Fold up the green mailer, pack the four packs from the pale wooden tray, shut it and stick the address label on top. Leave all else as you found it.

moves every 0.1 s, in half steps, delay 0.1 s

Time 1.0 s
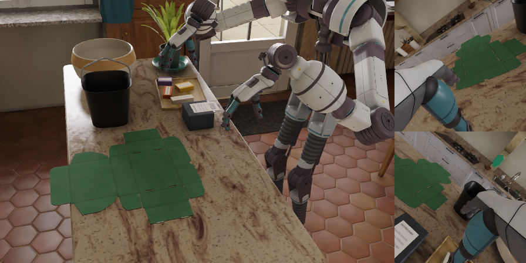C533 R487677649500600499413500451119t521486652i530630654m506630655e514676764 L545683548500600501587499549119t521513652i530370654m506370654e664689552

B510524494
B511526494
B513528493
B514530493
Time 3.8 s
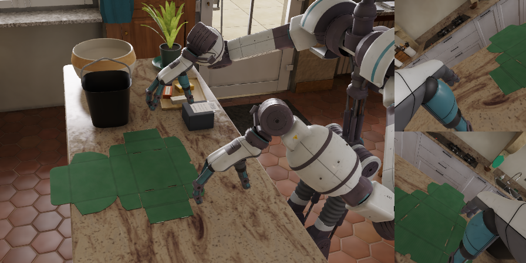C533 R482677565500600500406500467119t521486652i530630654m506630655e528676675 L523683456500600501594499533119t521513652i530370654m506370654e641689441

B512526493
B511524494
B509522495
B508519496
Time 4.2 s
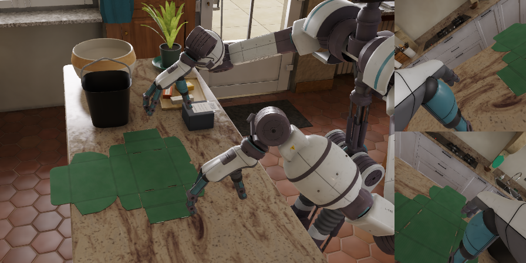C533 R481677556500600500405500469119t521486652i530630654m506630655e529676665 L519683447500600501595499531119t521513652i530370654m506370654e637689429

B507516496
B506514497
B505511497
B504508498
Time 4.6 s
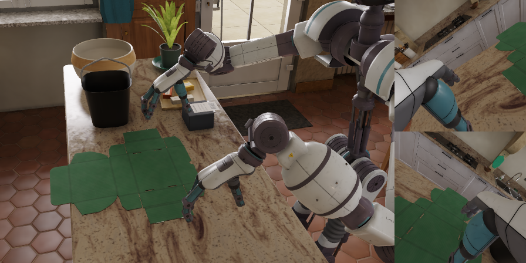C533 R480677550500600500405500470119t521486652i530630654m506630655e529676659 L517683440500600501595499530119t521513652i530370654m506370654e635689421

B502506499
hold
hold
hold
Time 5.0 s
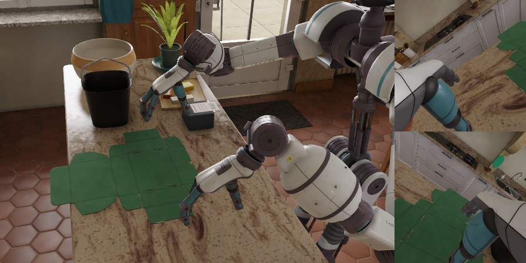C533 R480677548500600500405500470119t521486652i530630654m506630655e529676657 L516684438501600501595499530119t521513652i530370654m506370654e634690419

hold
hold
hold
hold
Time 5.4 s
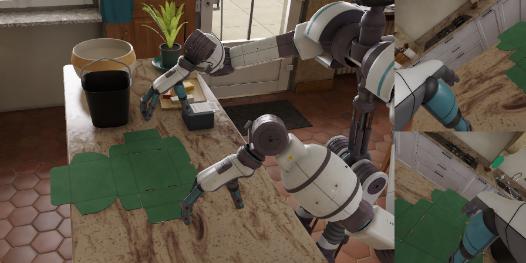C533 R480677549500600499405500470119t521486652i530630654m506630655e530676657 L516683438500600501595499530119t521513652i530370654m506370654e634690419

hold
hold
hold
hold
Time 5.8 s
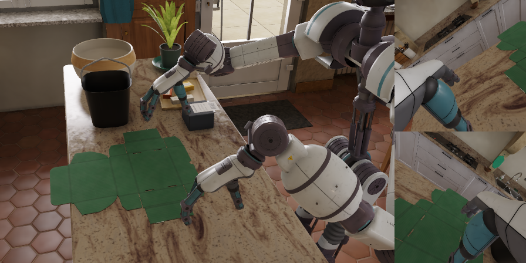C533 R480677549500600500405500470119t521486652i530630654m506630655e529676657 L516683438500600501595499530119t521513652i530370654m506370654e634689419

hold
Li498500500m500510500
Li496500500m500537493
Li493500499m501564468
Li494500499m502561450
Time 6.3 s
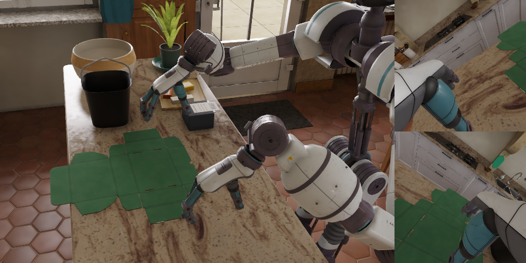C533 R480677548500600500405500470119t521486652i530630654m506630655e529676657 L516683438500600501595499530110t521514652i527371653m506396651e634690419

Lm503535449
Lm502512469
Lm501502488
Lm500501496
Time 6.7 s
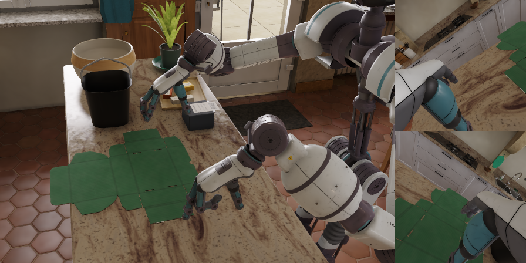C533 R480677549500600500405500470119t521486652i530630654m506630655e530676657 L516683438500600501595499530085t521514652i522371653m509445595e634689419

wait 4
Rm500499500
Ri498500500m500485501
Ri495500500m500447484
Ri493500499m502430455
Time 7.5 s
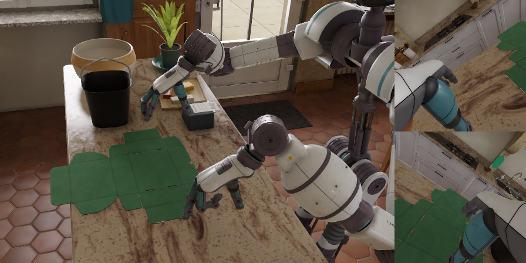C533 R480677549500600500405500470118t521486652i529630654m506620655e530676657 L516683438500600501595499530085t521514652i522371653m508446593e634689419

Ri494500499m503446446
Rm502477460
hold
Rm500498492
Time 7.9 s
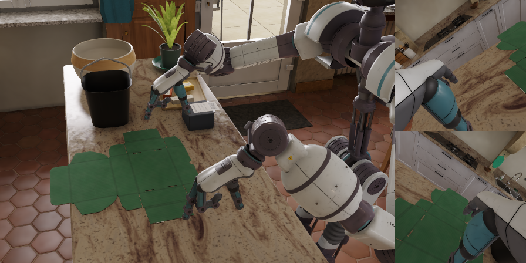C533 R480677549500600500405500470085t521486652i522629653m508555600e530676657 L516683438500600501595499530085t521514652i522371653m508446593e634689419

Rm500500494
hold
hold
hold
hold
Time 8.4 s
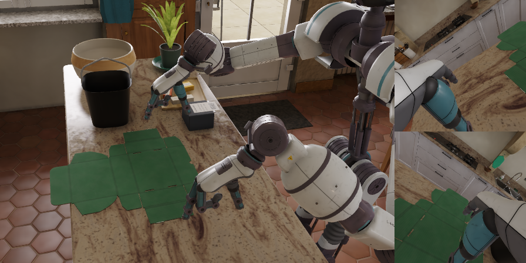C533 R480677549500600500405500470085t521486652i522629653m508554593e530676657 L516683438500600501595499530085t521514652i522371653m508446593e634689419

hold
L497500505500502500500
L493498511500506500500e493494498
L488496517499512498500e489486496
L482496522499516498500e485482494
L478494530500520497500e479478493
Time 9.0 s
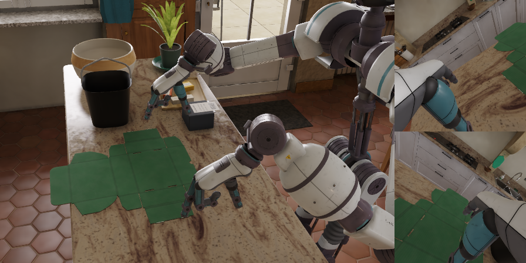C533 R480677548500600500405500470085t521486652i522629653m508554593e529676657 L515683440501600500597499526085t521514652i522371653m508446593e633688418

L476496537500524497500e478474492
L473492540499526498500e474470490
L471490544499528498500e473464491
L472492548500532497500e471462490
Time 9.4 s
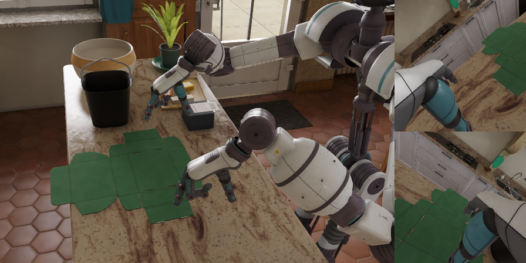C533 R480677548500600500405499470085t521486652i522629653m508554593e529676657 L510682447503600499600497510085t521514652i522371653m508446593e628683417

L472486548500534497500e471456490
L473490547500534497500e471454490
L474488544502534499500e473450488
L475488543502534499500e474446487
